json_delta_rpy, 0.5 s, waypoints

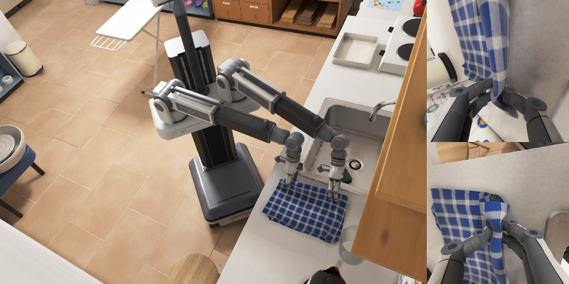R 609 231 955, 21 -16 -96, -68 68 -26, 0, tips 0 -14 144, 12 3 146, -12 4 146. L 747 373 955, 59 -34 -73, -46 61 -65, 0, tips 0 6 145, 12 -7 145, -12 -6 147. Camera 1329 -107 2336, -62 4 -78, 28 94 -17

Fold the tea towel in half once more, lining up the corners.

{"right": {"position": {"x": 35.3, "y": -39.4, "z": 54.3}, "rotation": {"roll": -2.3, "pitch": -0.1, "yaw": 3.3}, "thumb": {"thumb_x": 0.0, "thumb_y": 27.0, "thumb_z": -15.1}, "index": {"index_x": 0.0, "index_y": -20.5, "index_z": -11.3}, "middle": {"middle_x": 0.0, "middle_y": -21.5, "middle_z": -12.2}}, "left": {"position": {"x": 24.3, "y": -31.2, "z": 45.3}, "rotation": {"roll": -0.8, "pitch": 0.1, "yaw": 3.2}, "thumb": {"thumb_x": 0.0, "thumb_y": -28.8, "thumb_z": -18.7}, "index": {"index_x": 0.0, "index_y": 21.1, "index_z": -11.1}, "middle": {"middle_x": 0.0, "middle_y": 23.8, "middle_z": -13.8}}}
